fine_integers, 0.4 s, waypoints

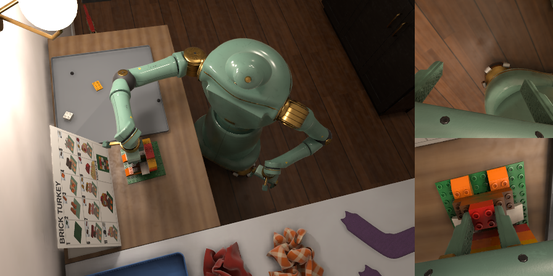R 628 -235 884, 0 0 -100, -69 -73 0, 30. L 285 292 495, 1 0 -100, -1 -100 0, 110. Base. Camera 962 141 2122, -41 -12 -90, -48 87 11
62757,-23544,88403,29178,-11611,16,3034,28495,29245,49471,-31396,151,-134,11000,0,0,0

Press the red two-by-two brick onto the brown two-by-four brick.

62821,-23552,88383,29173,-11611,-20,4434,28552,29219,49459,-31390,151,-117,11000,-5,0,1
